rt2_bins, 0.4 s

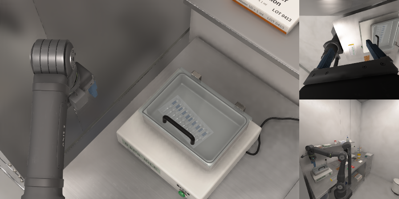R 239 -280 407, 0 -3 -100, 0 -100 3, 102. Camera -234 -44 1401, 32 -32 -89, -75 -66 -3

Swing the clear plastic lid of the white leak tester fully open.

0 87 99 89 84 128 128 110
